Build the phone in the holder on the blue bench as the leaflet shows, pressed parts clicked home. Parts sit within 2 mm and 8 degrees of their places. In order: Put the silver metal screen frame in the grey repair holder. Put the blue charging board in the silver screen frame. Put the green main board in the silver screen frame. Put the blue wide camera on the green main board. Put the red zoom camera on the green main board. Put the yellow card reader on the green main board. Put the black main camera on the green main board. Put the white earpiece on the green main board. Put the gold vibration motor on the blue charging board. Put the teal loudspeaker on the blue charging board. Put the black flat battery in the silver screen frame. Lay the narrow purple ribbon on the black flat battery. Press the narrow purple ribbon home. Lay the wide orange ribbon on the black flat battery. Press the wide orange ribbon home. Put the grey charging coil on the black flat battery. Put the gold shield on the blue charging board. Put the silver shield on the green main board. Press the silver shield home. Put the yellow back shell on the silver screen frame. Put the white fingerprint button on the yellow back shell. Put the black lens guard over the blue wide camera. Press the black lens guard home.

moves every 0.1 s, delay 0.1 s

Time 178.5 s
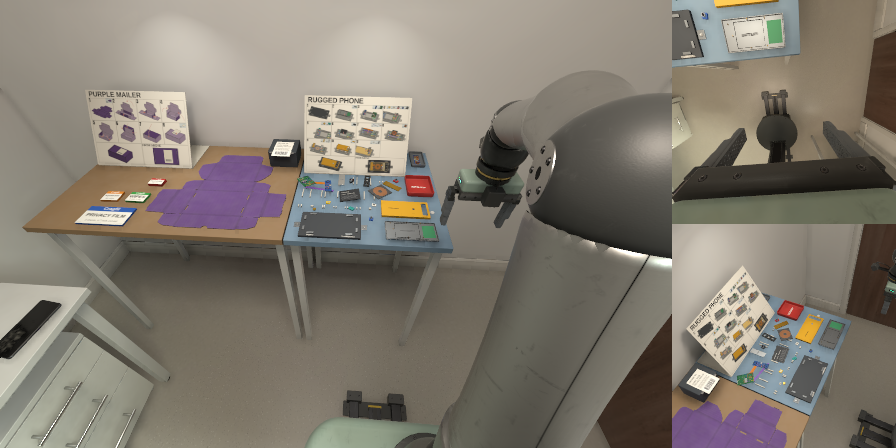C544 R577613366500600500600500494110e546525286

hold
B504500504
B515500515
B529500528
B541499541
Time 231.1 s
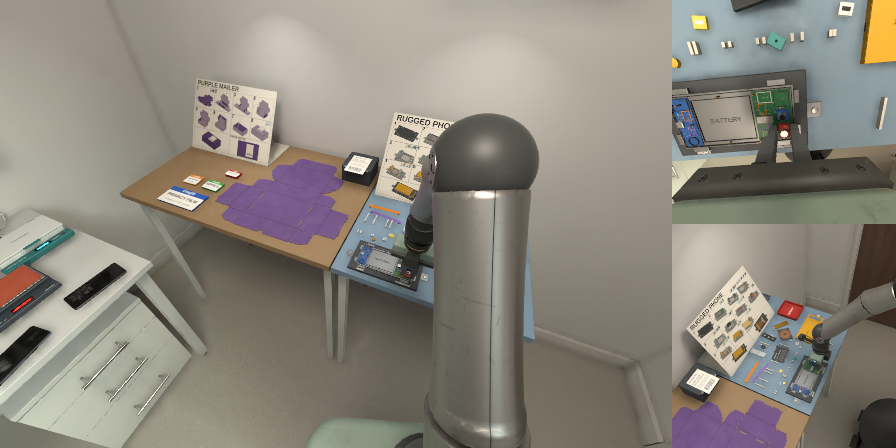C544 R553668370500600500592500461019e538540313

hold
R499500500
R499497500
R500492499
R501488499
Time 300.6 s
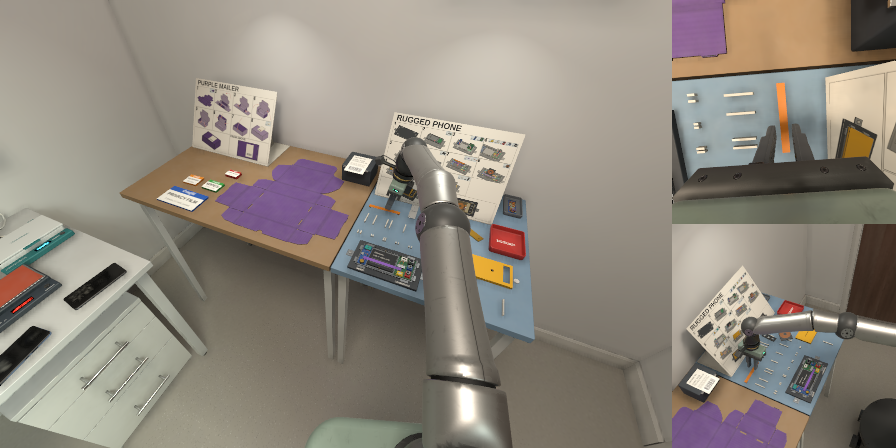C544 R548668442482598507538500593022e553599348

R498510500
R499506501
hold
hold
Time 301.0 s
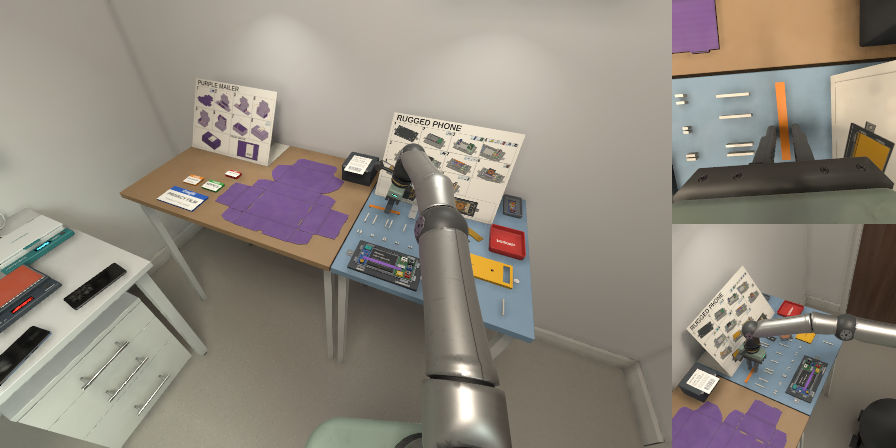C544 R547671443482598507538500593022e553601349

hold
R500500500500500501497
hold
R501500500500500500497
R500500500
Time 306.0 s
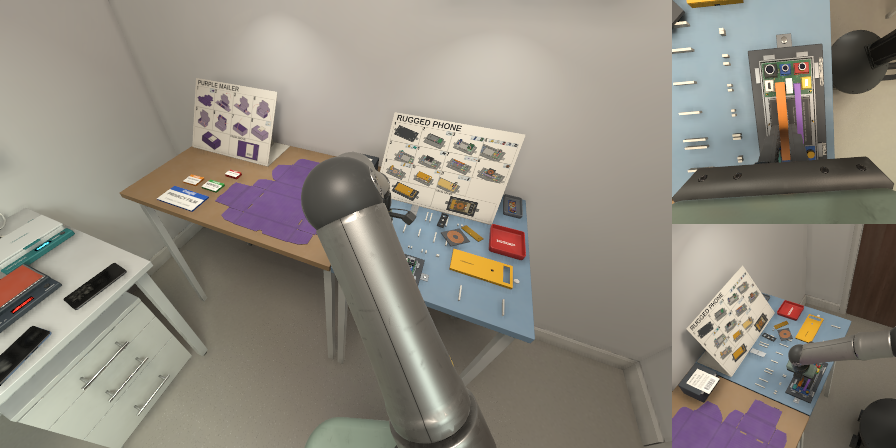C544 R535663386519598492461500408012e503555319

R499503501
R499505501
R500507500
R500506500
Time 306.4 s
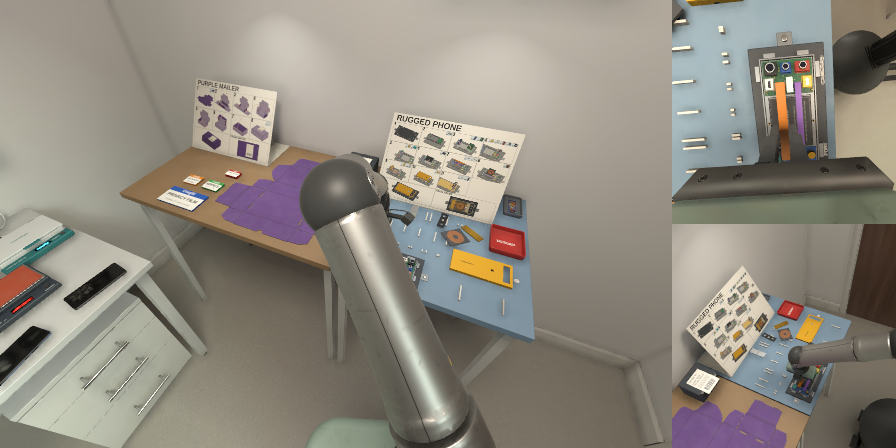C544 R535665387519598492461500408012e503557320

R500504500
R500503500
R500503500
hold
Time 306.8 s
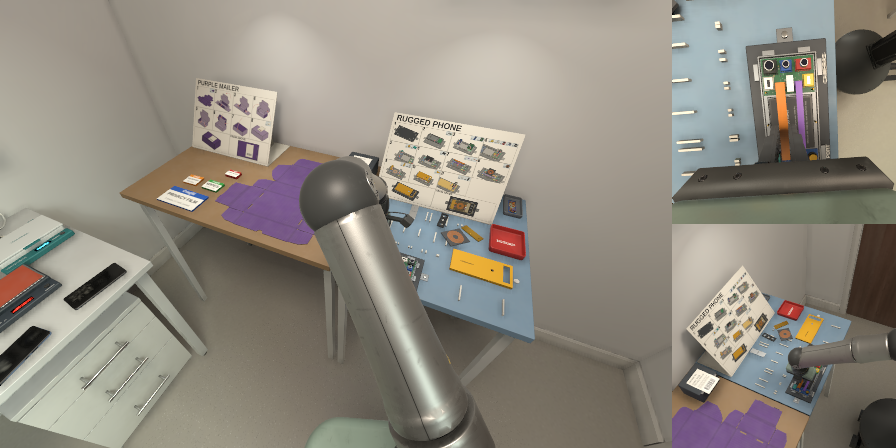C544 R535667387519598492461500408012e503557320

hold
R500502500500500500506
hold
hold
hold
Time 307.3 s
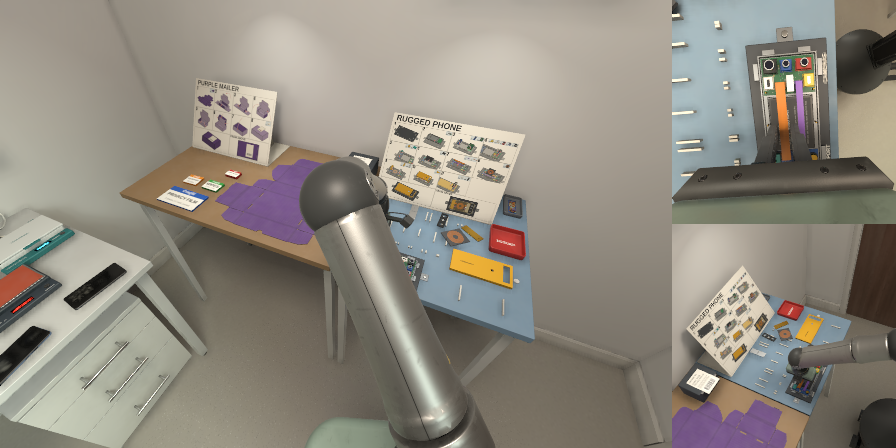C544 R535667387519598492461500408018e503558320

R500499500
R500495500
R503494499503501506500
R508498497507500516500
R510500496507500517482
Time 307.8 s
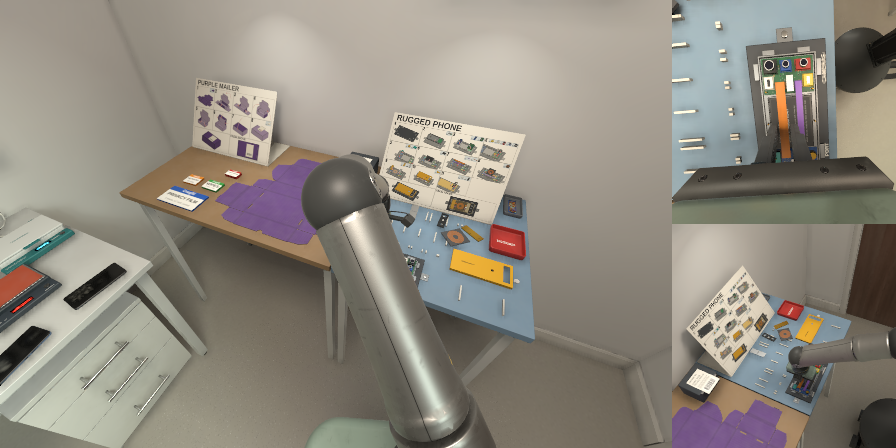C544 R536665386512599495461500408018e510552319

R504500498504500509500
R499500500
hold
R501501500
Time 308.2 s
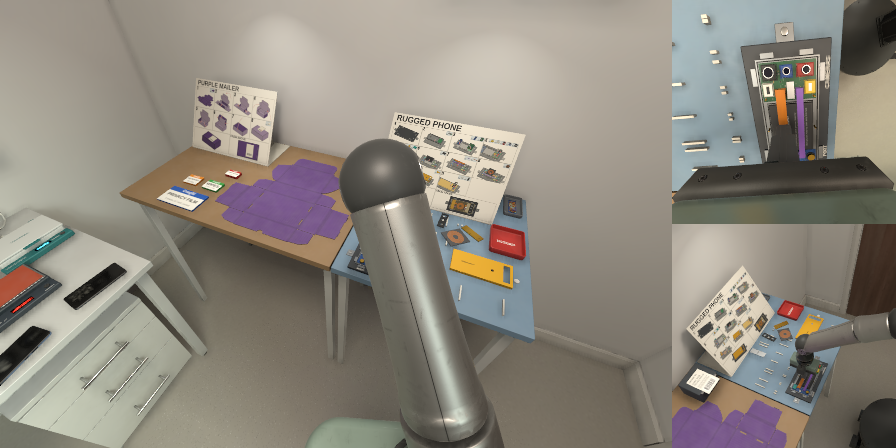C544 R538666386500600500461500408000e515550319

R500503500
R500504500
R500503500
R500503500
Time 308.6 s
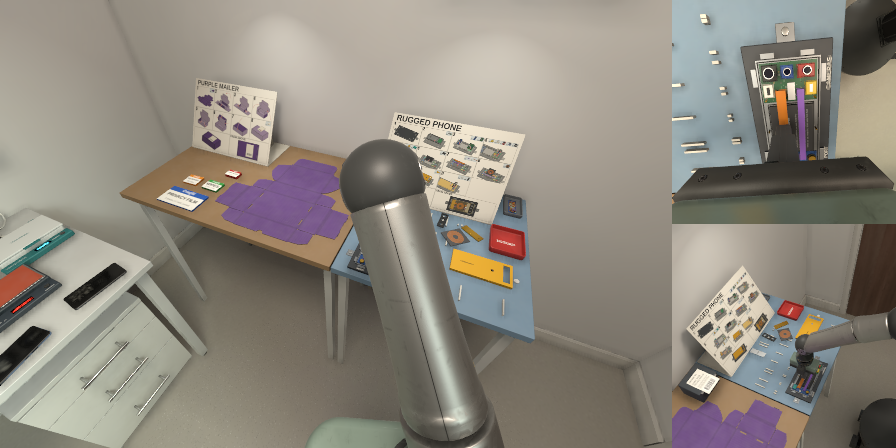C544 R538667386500600500461500408000e515550320

hold
hold
R500504500
R500507500
R500510500
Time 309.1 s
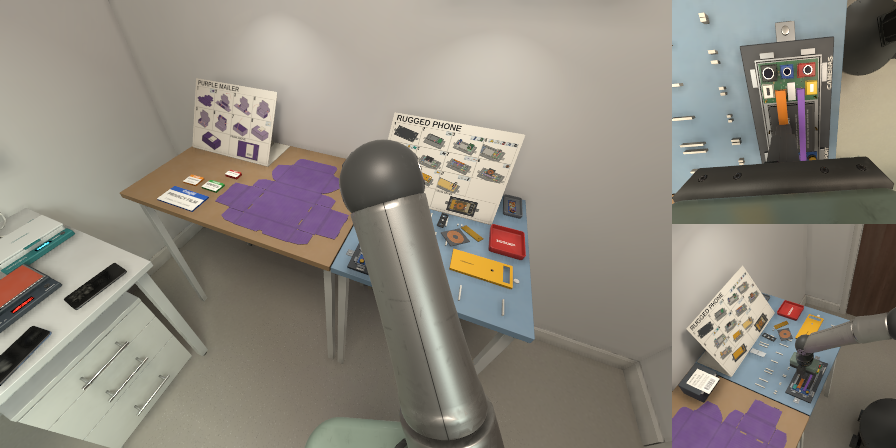C544 R538667386500600501461501408000e515550320

R500512500
R500512499
R500511499
R500506499
R500502499
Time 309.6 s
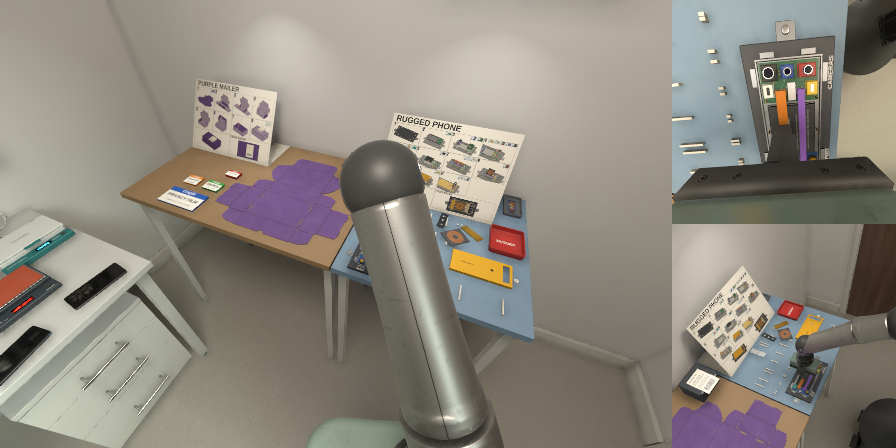C544 R538667386500600501461501408000e515551320

R500501499
hold
hold
R500497500
R500492500
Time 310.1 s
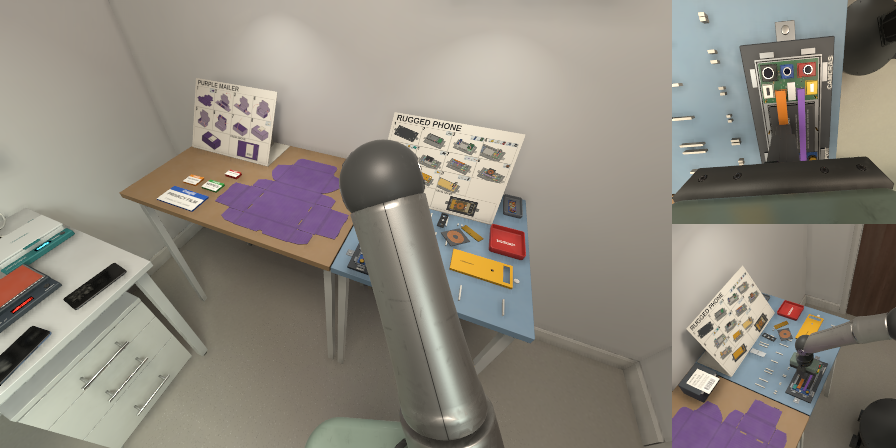C544 R538667386500600500461500408000e515550320

R500487500
R504486502500499500516
R527489510501492501500
R551493519502484501517
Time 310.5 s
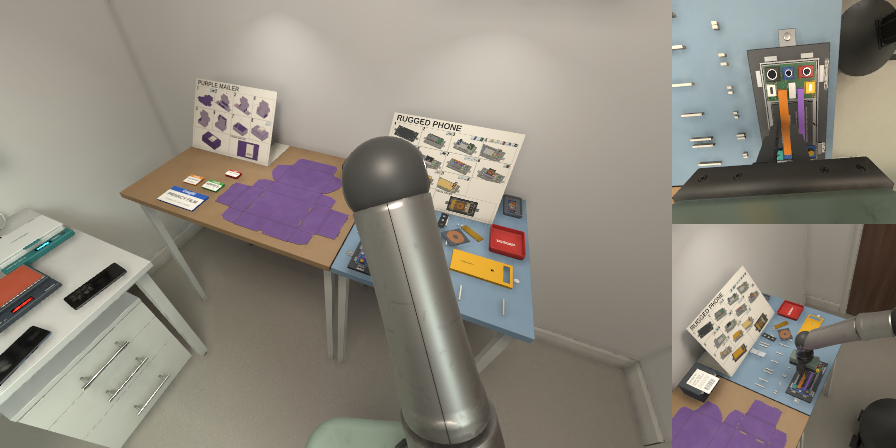C544 R543661388500600501466501406016e519548319

R561496522502481501500
R559498522502481501516
R557499521502481502500
R555500520502482502517
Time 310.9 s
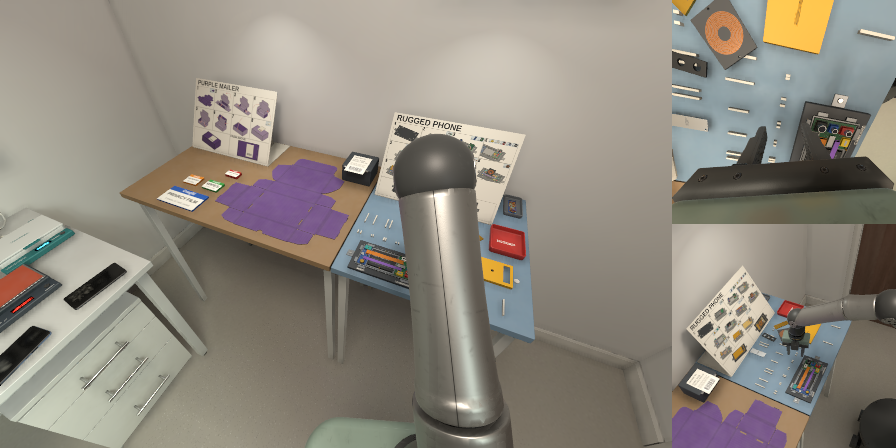C544 R569660397497600503495503400049e537553327

R551500519502484501500
R548500518502485501500
R543501516501486502500
R539502514501487502500
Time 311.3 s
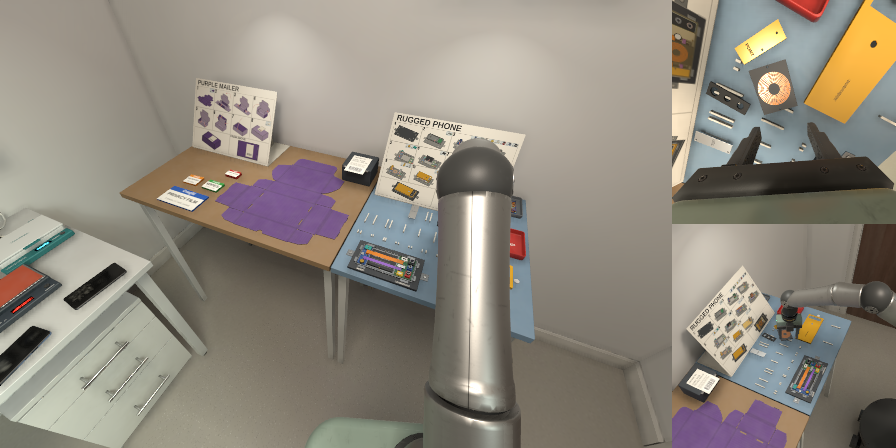C544 R588660405494600504517505402066e549559332

R534503512501489501500
R528504510501491500500
R516503506501495500500
hold
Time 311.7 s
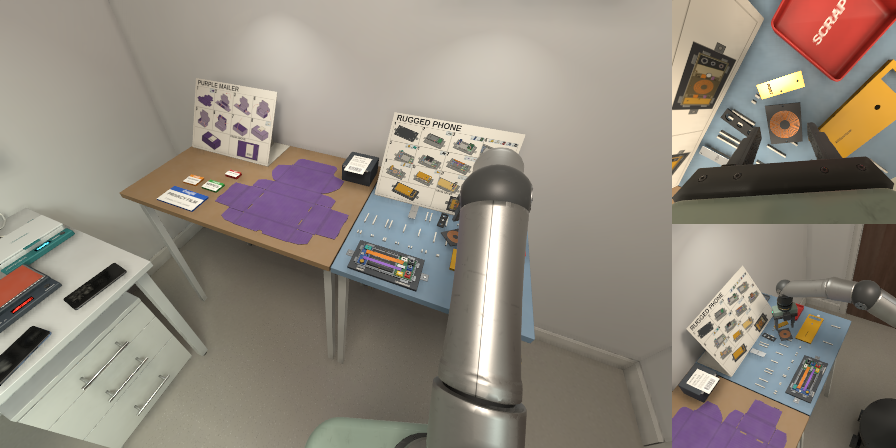C544 R602662410492600504532506406066e563570336

hold
hold
R493510499500500501500
R487519497
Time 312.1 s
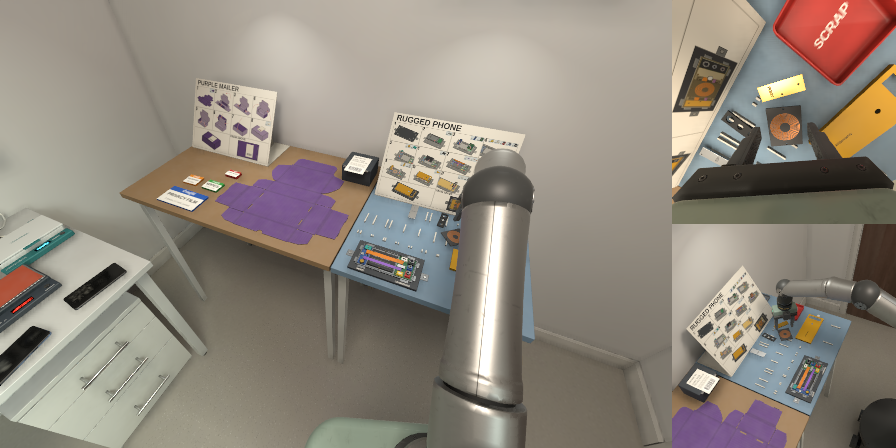C544 R601663410491600504532507406066e563570336

R490520498e493506505
R496515500
R499510500
R500505500
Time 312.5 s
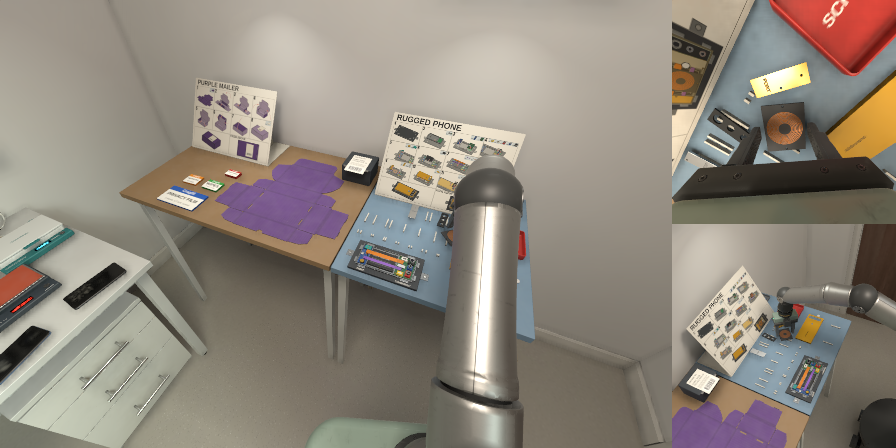C544 R598669409491599504532507406066e561571337

R500502500
hold
hold
R500500500500500500488
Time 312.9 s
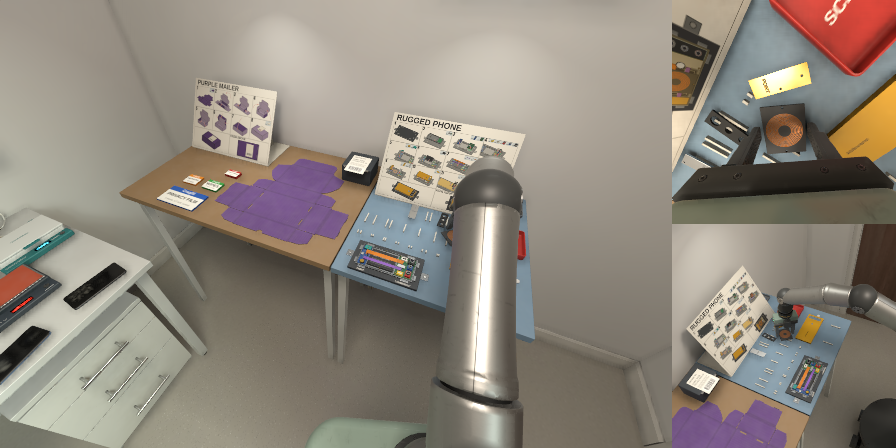C544 R598670409491599504532507406066e561572338

hold
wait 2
R500500500500500500492
R500497500
R500494500
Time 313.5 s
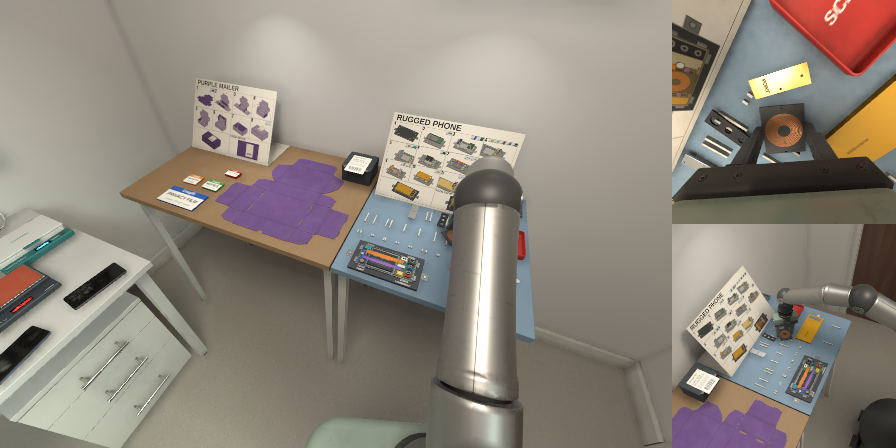C544 R598670409491599504532507406059e561572338

R500490500
R500487500
R500486500
R500488500
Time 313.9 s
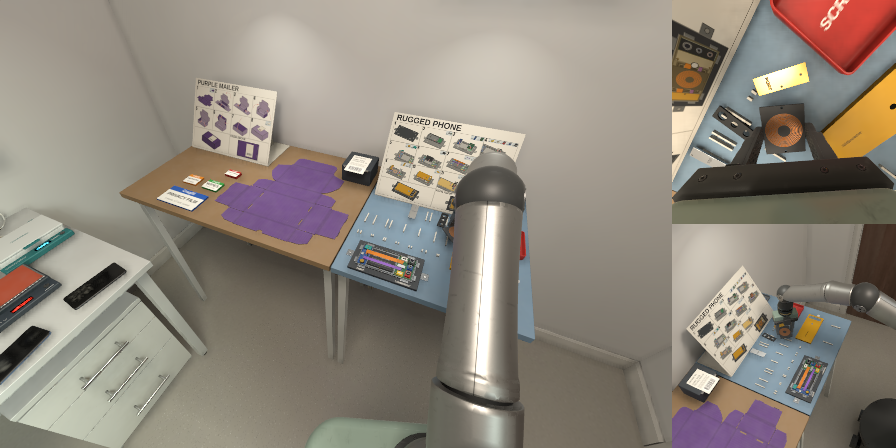C544 R598665409491599504532507406059e561569336

R500493500
hold
hold
R489495496499495500500
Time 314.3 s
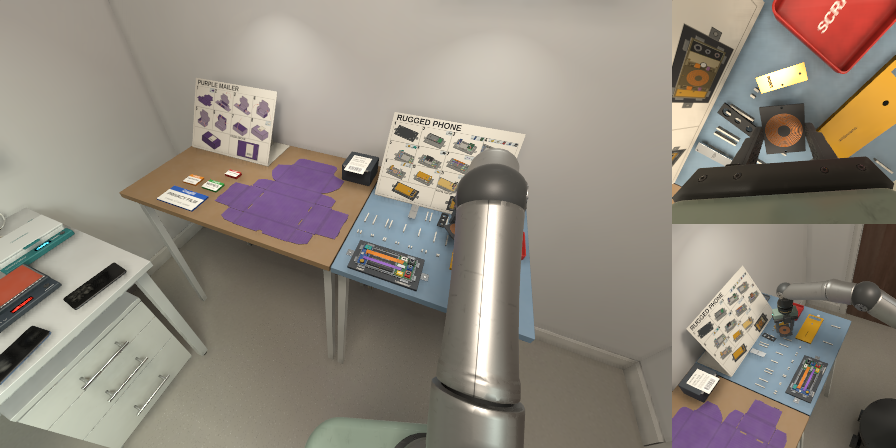C544 R598663409491599504532507406059e560568336

R476491490499491499500
R467492486499488498500
R461495484499485498500
R456497482499483498500
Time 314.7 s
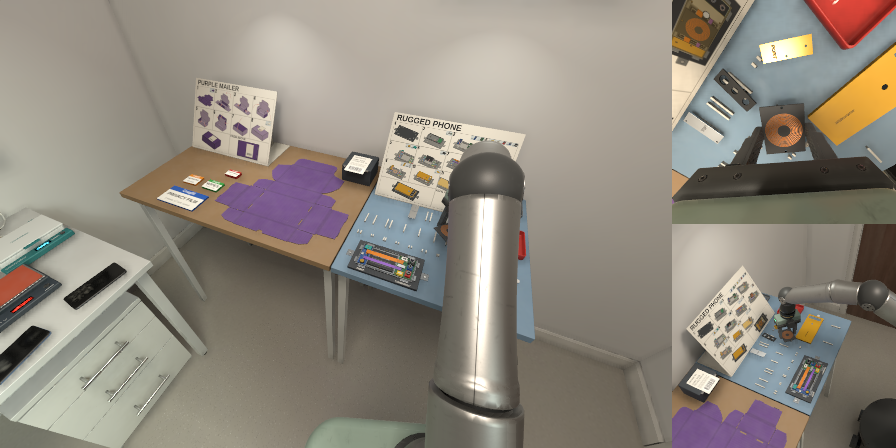C544 R585660404492600501549505413059e552559331

R453498480499482498500
R452499479499481498500
R450500479499481498500
R451502479500482498500
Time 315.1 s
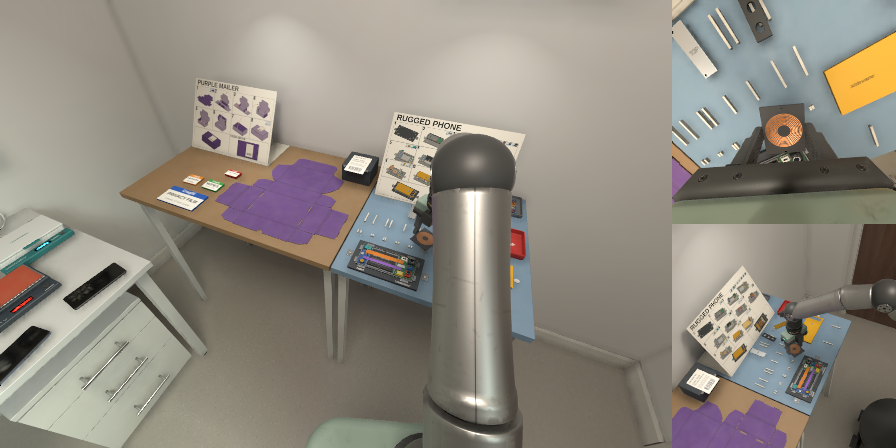C544 R563659394496600499572502431059e541550324

R453503480500482498500
R455504482500483498500
R459505484500484498500
R466508486500487498500
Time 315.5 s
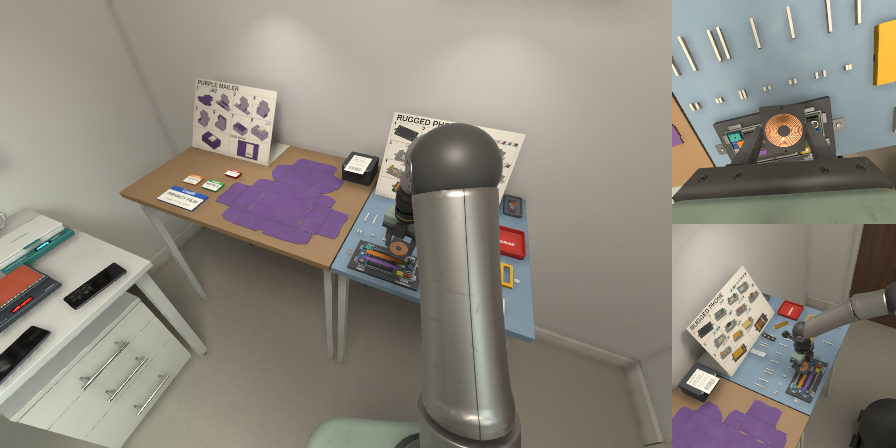C544 R545661387499600499587500450059e534545319

R474509489500490499500
R486506494
hold
R500500501500500500500
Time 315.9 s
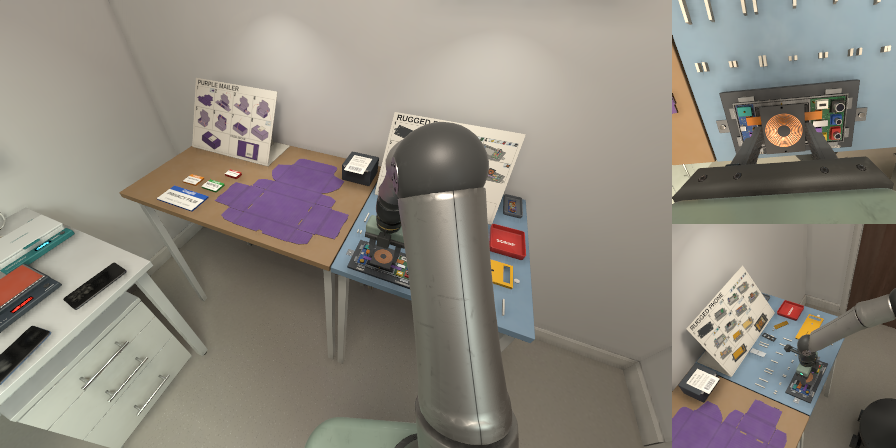C544 R536664383501600499592499461059e529544317

R500500501
hold
hold
R500503500
R500505500
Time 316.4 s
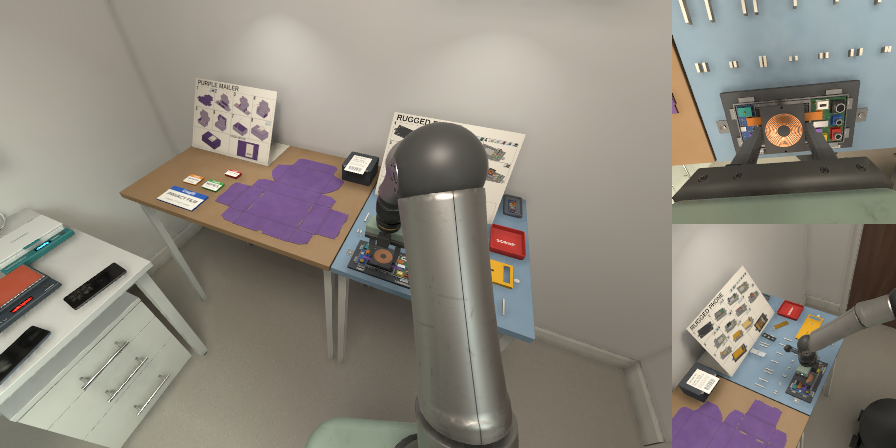C544 R536664383501600499592499461059e529544317

R499505500500498500500
R499504499500497500500
R501503500499501499500
R503502501499505500500
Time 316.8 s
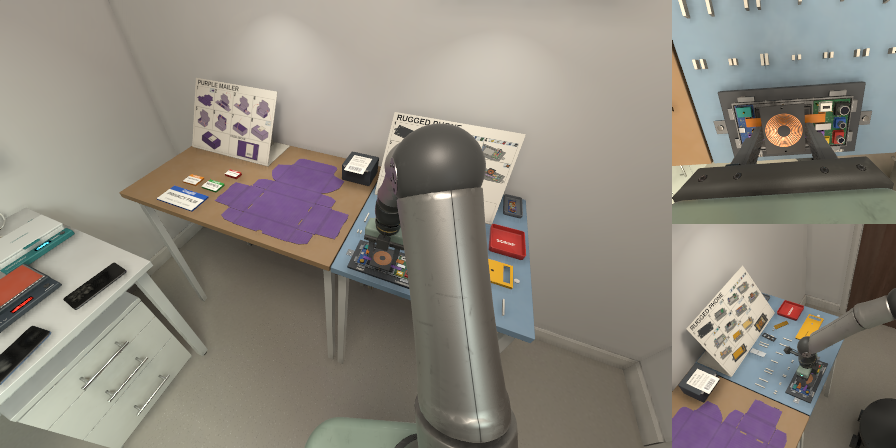C544 R536666383501600498593498462059e529545318

R501502502500502500500
R499500501501498500500
R500500500
R501500498500501500500
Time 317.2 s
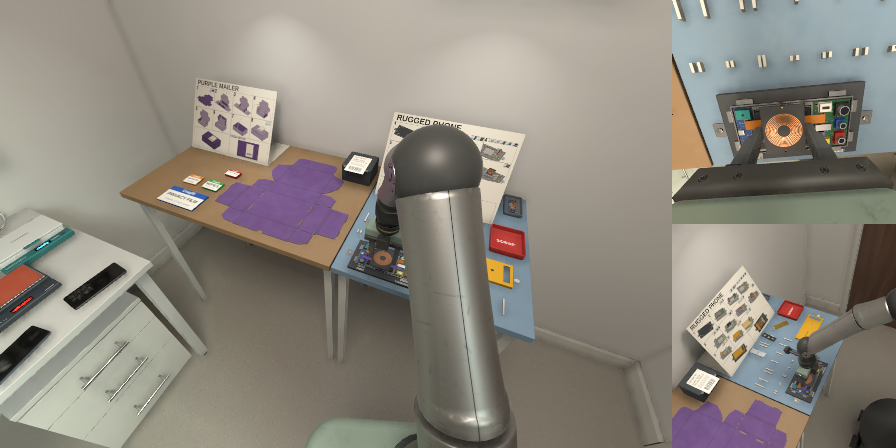C544 R536667383501600499592499461059e529545318

R500501499
R500502500500500500500
R500501501500499500500
hold
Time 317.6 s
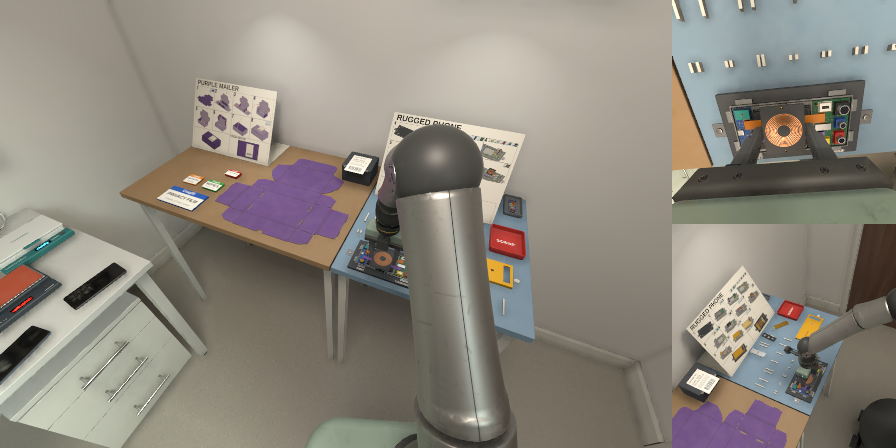C544 R536667383501600499592499461059e529545319

R500501500
hold
R500501500500500500510
R500501500500500500506
hold
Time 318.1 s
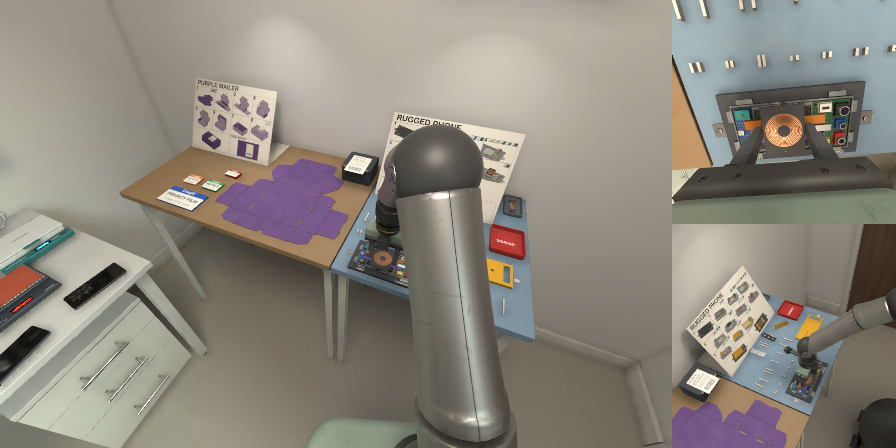C544 R536667383501600499592499461065e529545319

hold
hold
R500497499
R500492499
R500488500
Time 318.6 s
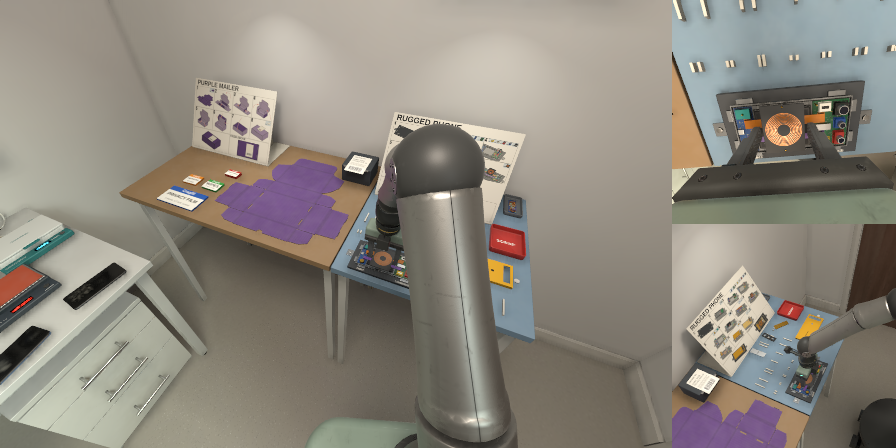C544 R536665383501600499592499461065e529544318

R503487502500499500493
R525489511500491500500
R550493522500483500494
R562497527500479500500
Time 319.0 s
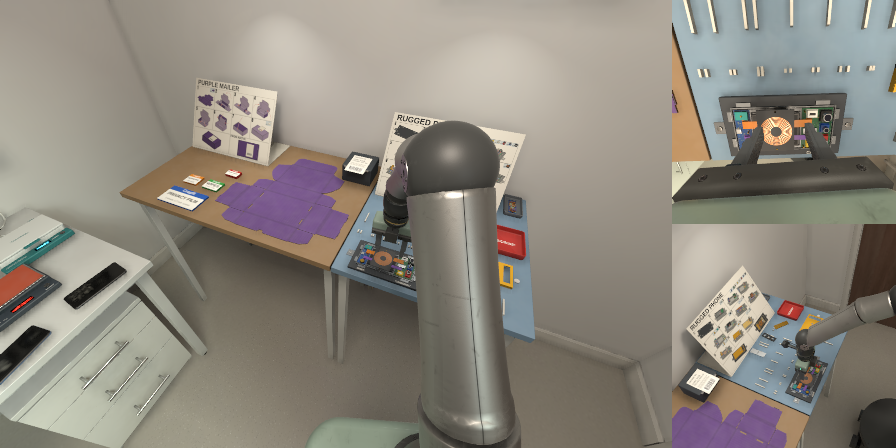C544 R544661386501600499595499470052e532543317

R561499527500479500493
R559500526500480500500
R557500526500480501493
R555500524501480501500e532523515
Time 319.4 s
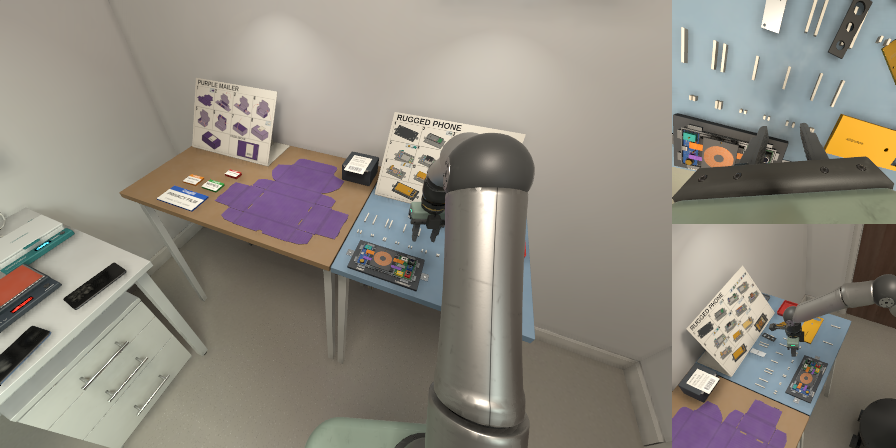C544 R574660400501600499600499506038e552553327

R553501523501482500496e530525514
R549501522501483500500e530527513
R547502520500484500500e530529512
R542502518500486500500e527530511
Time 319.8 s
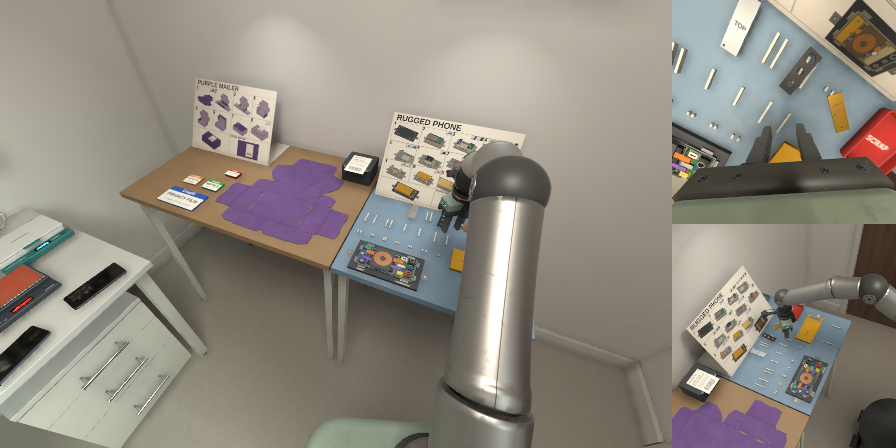C544 R596661410500600499594500533034e566566333

R538503517501487500500
R534504515501488500500
R529504513501490500500
R517503508500494500500
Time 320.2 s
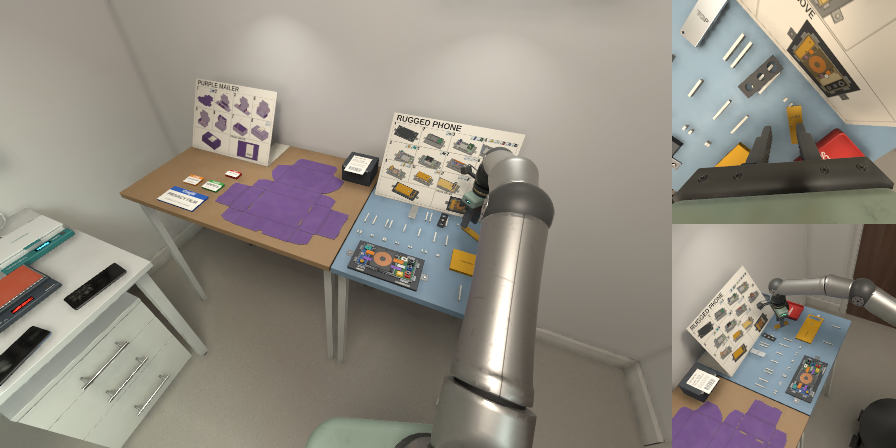C544 R611662417500600500587501550034e576581337

hold
hold
hold
R503510495501500499500
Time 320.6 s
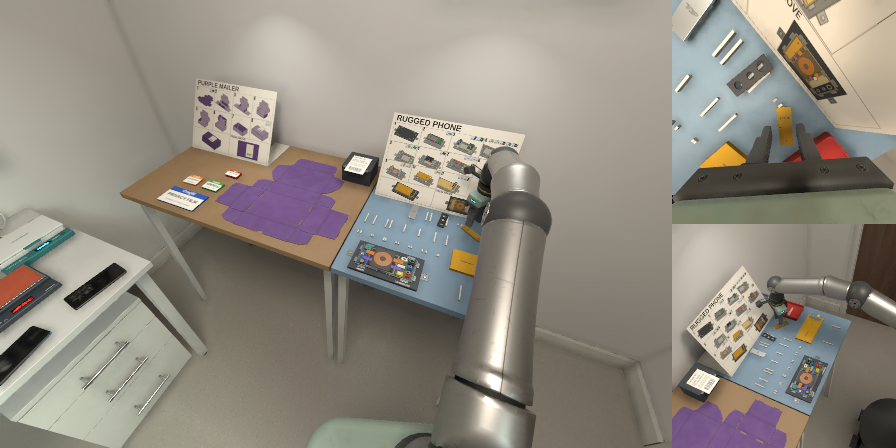C544 R613663417500600499586501551034e577583337

R505520491
R504519493
R501515499
R500510500
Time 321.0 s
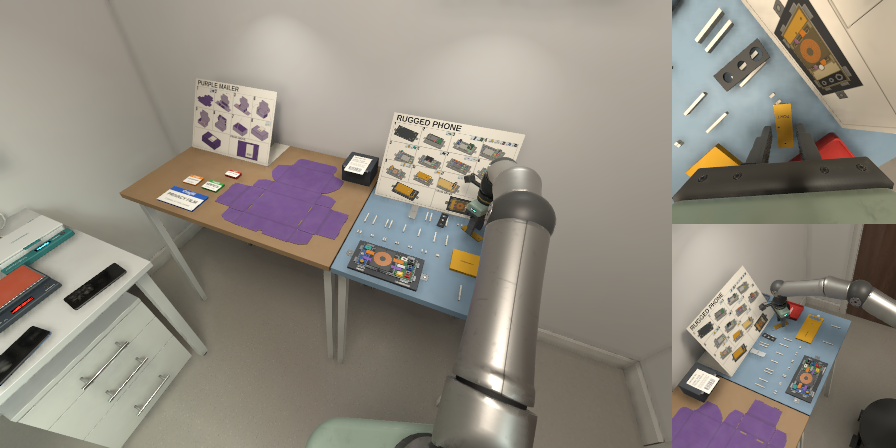C544 R614670415500600500586500551034e578583337

R500506500
R500502500
hold
R500500500
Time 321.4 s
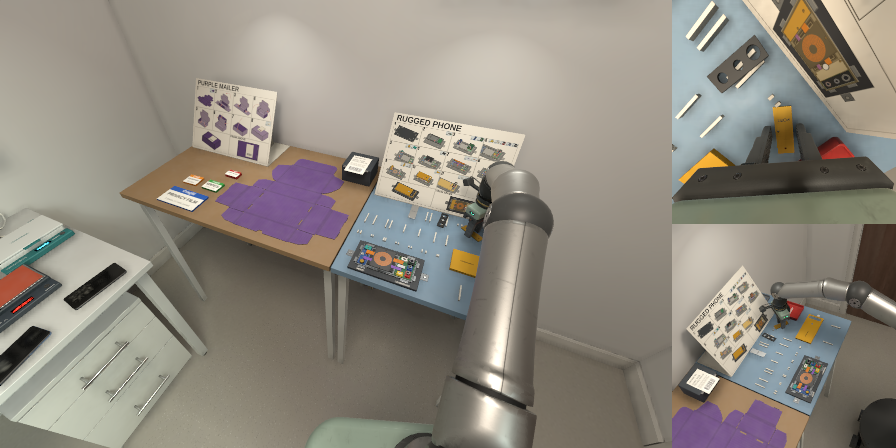C544 R614672415500600500586500551034e578583337

hold
R500500500500500500481
hold
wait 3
R500497500
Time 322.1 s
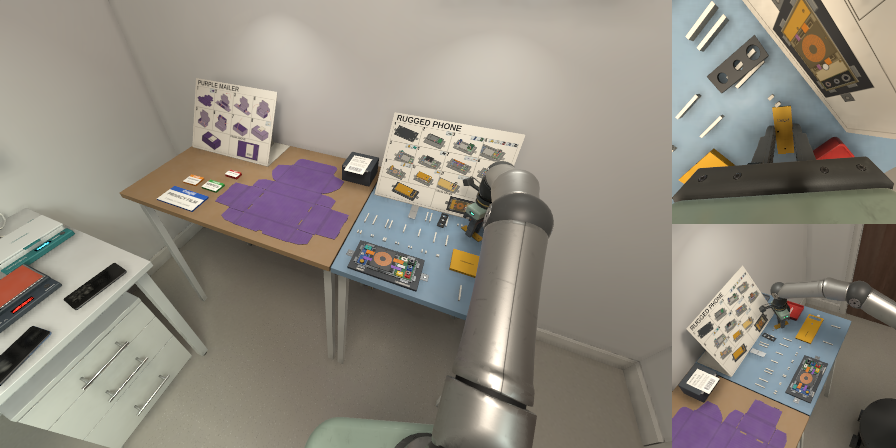C544 R614672415500600500586500551024e578583337

R500494500
R500490500
R500487500
R500487500
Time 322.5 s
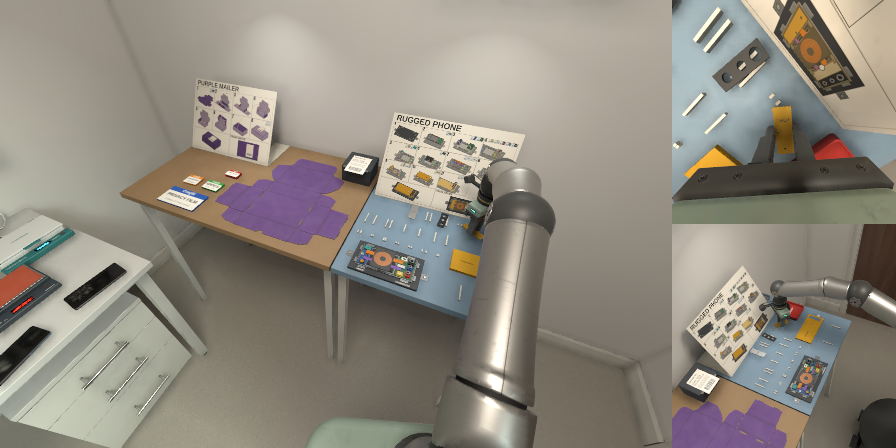C544 R614668415500600500586499551024e578581337

R500488500
R500493500
hold
R500500500
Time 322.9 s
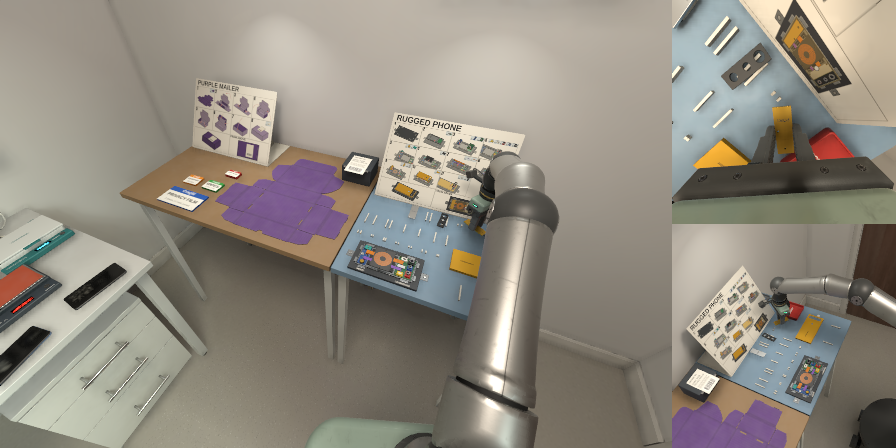C544 R614665415500600500586500551024e577580336

hold
R498499500500499500500
R488496497500492500500
R476492493500484500500
R466491490500477500500
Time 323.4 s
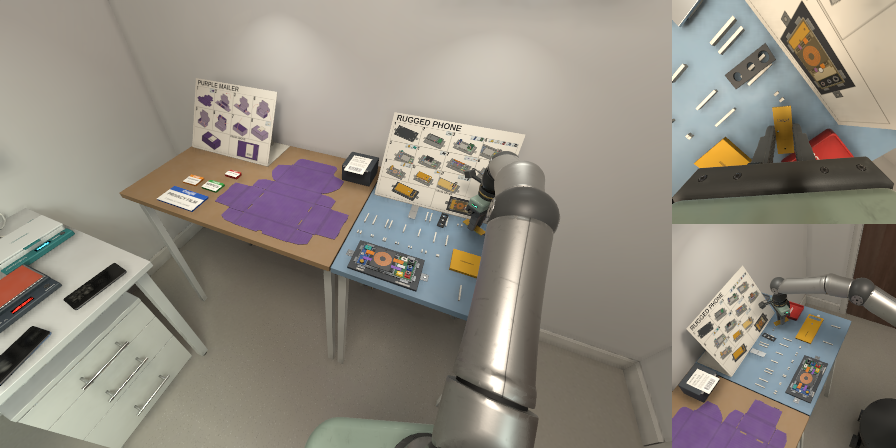C544 R611663414500600500581500559024e575574334

R460494488500472500500
R455496487500469500500
R451497486499466500500
R448498485499464500500
